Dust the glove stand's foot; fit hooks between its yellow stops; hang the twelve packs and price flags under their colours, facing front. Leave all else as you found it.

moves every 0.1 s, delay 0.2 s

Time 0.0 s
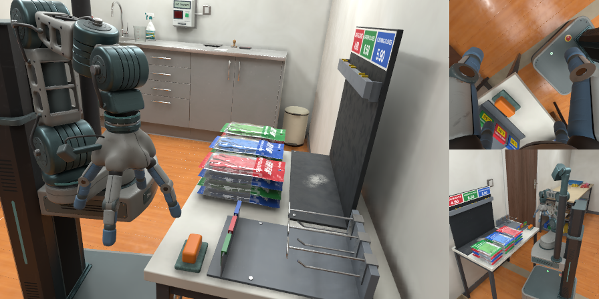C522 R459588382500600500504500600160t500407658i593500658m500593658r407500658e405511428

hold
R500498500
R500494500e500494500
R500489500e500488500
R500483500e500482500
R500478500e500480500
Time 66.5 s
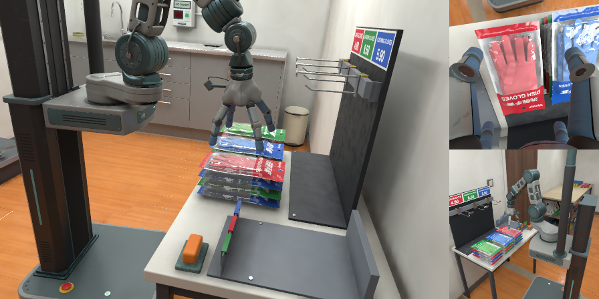C522 R516580464508600505588491547160t500406657i593500658m500593657r406500657e462464476

R498518499497494505500
R499508500498497502500
hold
hold
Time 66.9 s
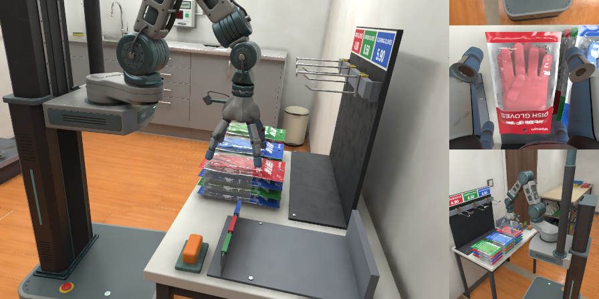C522 R514588463500600500583500556160t500406657i593500658m500593657r406500657e470467475

R500500500
hold
Rt500495498i505500498m500505498r496500498
Rt500486492i514500492m500514492r486500492
Rt500478486i523500486m500523486r478500486
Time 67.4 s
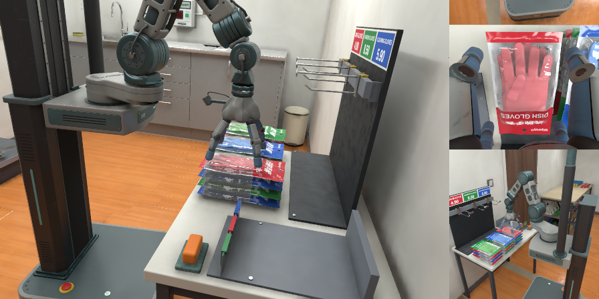C522 R514588463500600500583500556160t500405657i594500657m500594657r405500657e470467475

Rt500478485i523500484m500523484r477500484
Ri516500488m500516488
hold
Rt500498498
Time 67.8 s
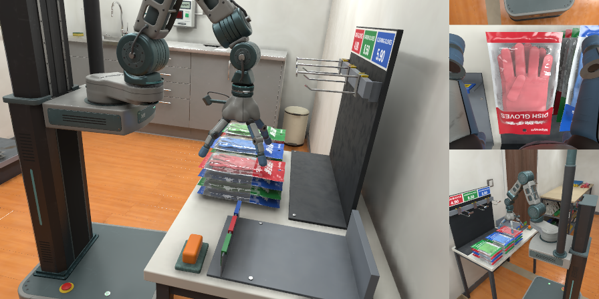C522 R514588463500600500583500556160t500380641i619500642m500618642r382500642e470467475

hold
R500502500t500506504i494500504m500493504r507500504
R500512501t500513509i487500509m500487509r513500509
R501523501t500513508i487500508r512500508
R501526501t500500499i499500500m500498501r502500501
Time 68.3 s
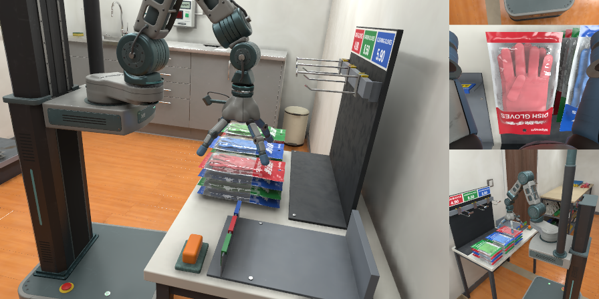C522 R514589463500600500583500556160t500382642i619500641m500617642r383500642e471468475

R500522500t500508504i488500506m500487507r514500507
R500518500500500500500t500503502i497500502m500498501r503500502
R500516500
R500510500t500499500r497500499
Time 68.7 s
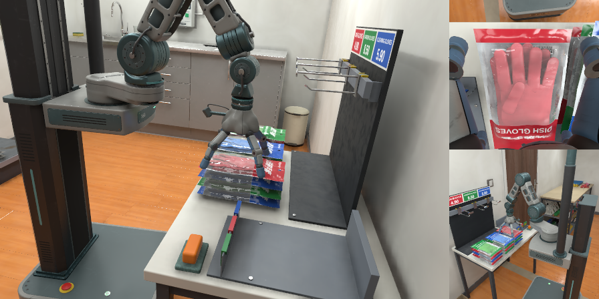C522 R514599463500600500583500556160t500392648i607500648m500605650r395500649e479472473

R500504500i498500501m500496502r502500501
Rt500504502i492500504m500490505r509500504
Rt500505503i491500505m500489506r511500505
Rt500504502i494500503m500493504r507500504
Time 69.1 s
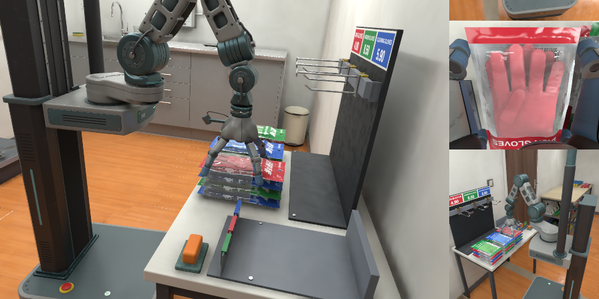C522 R515602463500600500583500556160t500392649i607500649m500607649r393500649e481474473

R499500500t500507503i490500505m500488506r512500506
R500499500t500512505i482500507m500479508r520500508
R500498500t500513505i480500507m500477508r523500508
R500498500m500478508
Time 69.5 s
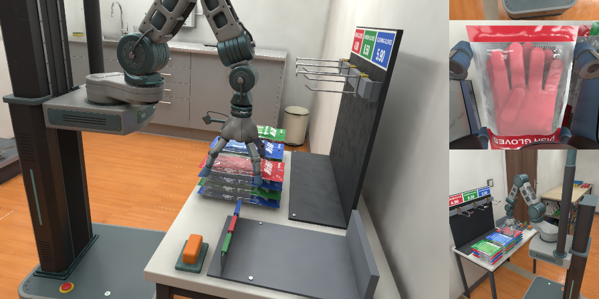C522 R515602463500600500583500556160t500398651i601500652m500601652r399500652e481473473

R500498500
Rt500508503i487500505
R500499500t500507503
Rm499486504r515500505
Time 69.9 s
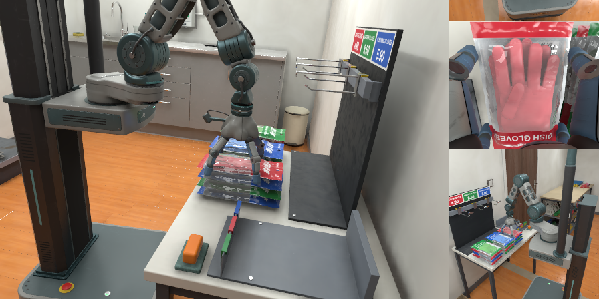C522 R515601463500600500583500556160t500404653i592500655m500594655r406500655e480473473

Rm499487504
Rm499487504
Rt500505502i493499502m499488504r513499504
Ri493499502m499488504r513499504
R500496500i493499502m499488503r513499504
R500489500i493499502m499489503r513499504
R500480501500500498500i494499502m499489503r513499504
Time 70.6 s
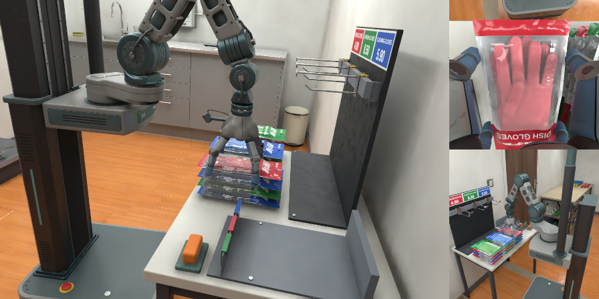C522 R515601463500600500583500556160t500407655i590500656m500591657r409500656e480473473

R501473504499500494500i494499502m499489503r513499504
R504468511498500490500i494499502m499489503r513499504
R508467521496500486500i494499502m499489503r512499504
R511472527496500485500i494499502m498490504r512499504
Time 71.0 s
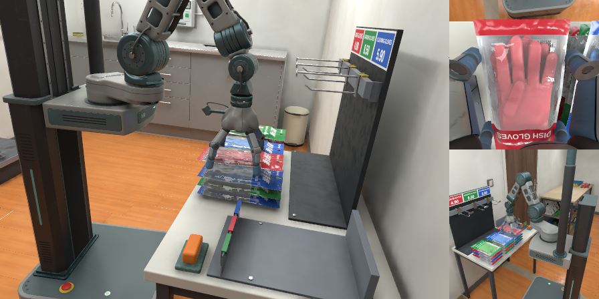C522 R515592464505600499583496556160t500407655i590500656m500590657r409500656e469467476

R512480528497500486500t499504501i494499501m498490503r513499503
R512485525498500488500i494499502m498490503r513499504e479495510
R512488526498500488500i494499502m498489503r513498504e482498500
R513488529497500487500i494498502m498489503r512498504e486500496
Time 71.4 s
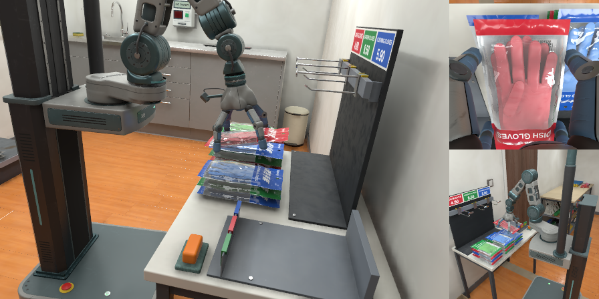C522 R520581475526596495581481556160t500408655i589500656m500591657r410500656e456462484

R514489533497500486500i494498502m498490503r512498504e492501499
R516490538497499485500t499504502i494498502m498490503r513498504e499501506
R517491542496499483500t499504502i494498502m498490503r513498504e507503516
R519491545496500481500t499504502i494498502m498490503r513498503e514505527
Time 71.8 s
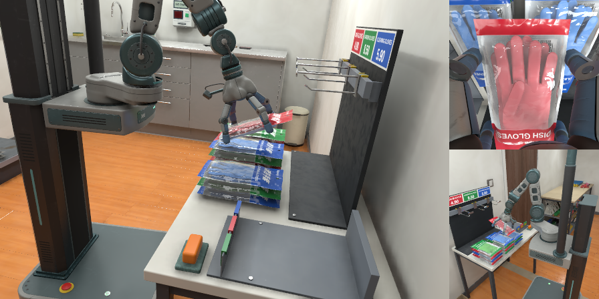C522 R526576488544589491576468557160t500408655i590500656m500590657r410500657e453462484

R520492546496500481500t499504501i494498502m498490503r513498503e518509537
R520493546496499481500t499504501i494498502m498490503r512498503e518514544
R519494546495499481500t499504501i494498502m498490503r512498503
R519495546496500481500t499503501i494498502m498490503r512498503e510528555
